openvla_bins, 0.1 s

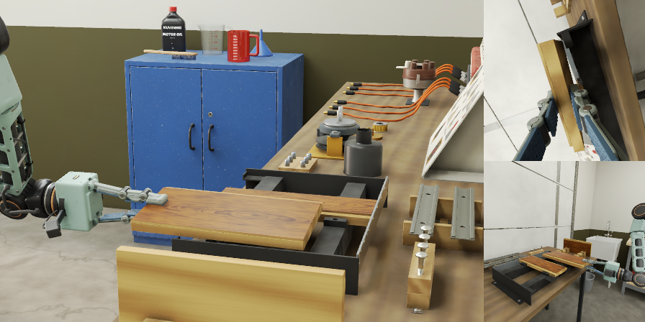R -155 84 1363, 96 6 -28, 4 94 35, 19. Base. Camera 521, 0 -96 -26

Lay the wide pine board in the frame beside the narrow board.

141 129 124 128 128 127 1 128 128 128
